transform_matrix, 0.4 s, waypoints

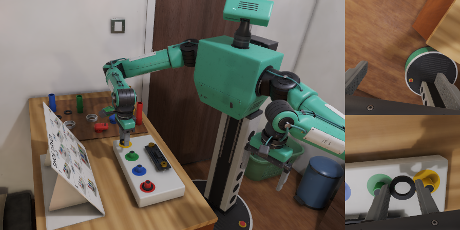R 532 -179 116, -1 -1 -100, -26 -97 2, 41. L 454 398 281, 0 0 -100, 0 -100 0, 110. Base. Camera 1152 627 833, -65 -58 -49, -70 70 11
right matrix: 0.966 -0.257 -0.012 0.532 -0.258 -0.966 -0.014 -0.179 -0.008 0.017 -1.000 0.116; gripper: 0.041
left matrix: 1.000 -0.001 -0.004 0.454 -0.001 -1.000 0.005 0.398 -0.004 -0.005 -1.000 0.281; gripper: 0.110
base: 0.000 0.000 0.000

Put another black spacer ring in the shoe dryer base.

right matrix: 0.966 -0.257 -0.011 0.554 -0.257 -0.966 -0.011 -0.059 -0.008 0.013 -1.000 0.116; gripper: 0.036
left matrix: 1.000 -0.001 -0.005 0.454 -0.001 -1.000 0.004 0.399 -0.005 -0.004 -1.000 0.280
